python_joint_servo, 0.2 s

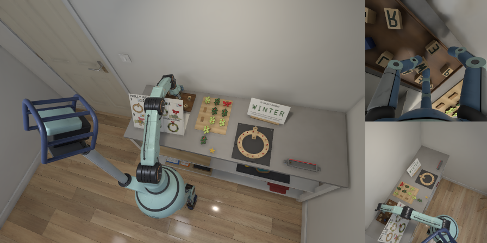R joints -10 58 59 -7 49 92, 690 99 905, 18 -5 -98, 19 -98 9, 47, tips 0 -18 147, 50 28 147, -16 10 147. Torso joints 316. Base. Camera -178 -446 2266, 41 28 -87, 29 -94 -17
arm.servo_j([-0.170, 1.020, 1.027, -0.125, 0.856, 1.614])
arm.gripper.move(0.047)
arm.move_thumb(0.000, -0.018, 0.147)
arm.move_index(0.050, 0.028, 0.147)
arm.move_middle(-0.016, 0.010, 0.147)
torso.move(0.316)
base.move(0.000, 0.000, 0.000)

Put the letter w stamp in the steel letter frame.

arm.servo_j([-0.200, 1.008, 0.999, -0.098, 0.888, 1.452])
arm.gripper.move(0.032)
arm.move_thumb(0.000, -0.009, 0.144)
arm.move_index(0.050, 0.029, 0.147)
arm.move_middle(-0.006, -0.004, 0.139)
